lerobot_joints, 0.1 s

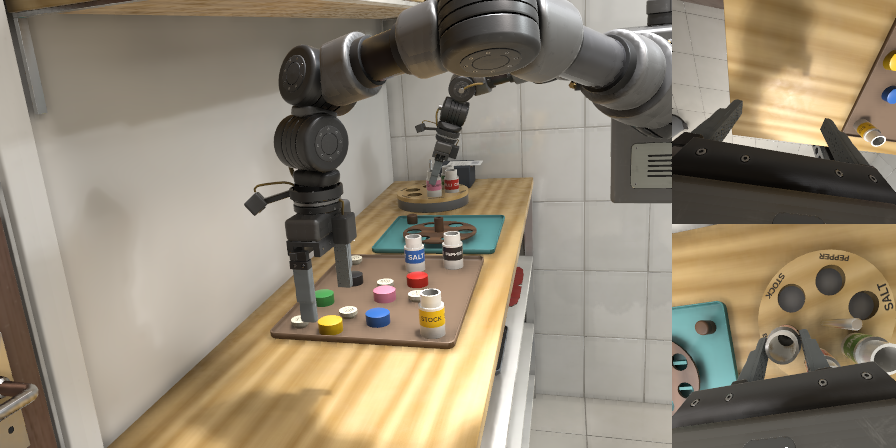R joints 97 57 -113 64 -56 11 92, 628 -566 94, 34 6 -94, 18 -98 0, 43. L joints 131 59 -142 93 -73 19 117, 480 540 181, 0 0 -100, 0 -100 0, 110. Torso joints 761. Base. Camera 121 1273 504, 40 -88 -27, -92 -39 -10
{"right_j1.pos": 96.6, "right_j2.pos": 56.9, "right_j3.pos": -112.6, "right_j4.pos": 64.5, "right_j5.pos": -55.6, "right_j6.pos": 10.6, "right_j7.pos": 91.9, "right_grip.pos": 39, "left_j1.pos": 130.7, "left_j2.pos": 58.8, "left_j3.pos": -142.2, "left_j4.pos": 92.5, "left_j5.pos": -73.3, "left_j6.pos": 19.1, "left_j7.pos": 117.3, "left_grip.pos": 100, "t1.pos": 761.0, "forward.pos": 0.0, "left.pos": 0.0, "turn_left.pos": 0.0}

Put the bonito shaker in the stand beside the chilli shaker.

{"right_j1.pos": 95.9, "right_j2.pos": 57.0, "right_j3.pos": -112.5, "right_j4.pos": 64.5, "right_j5.pos": -54.9, "right_j6.pos": 10.5, "right_j7.pos": 91.9, "right_grip.pos": 30, "left_j1.pos": 130.7, "left_j2.pos": 58.8, "left_j3.pos": -142.2, "left_j4.pos": 92.5, "left_j5.pos": -73.3, "left_j6.pos": 19.1, "left_j7.pos": 117.2, "left_grip.pos": 100, "t1.pos": 761.0, "forward.pos": 0.0, "left.pos": 0.0, "turn_left.pos": 0.0}
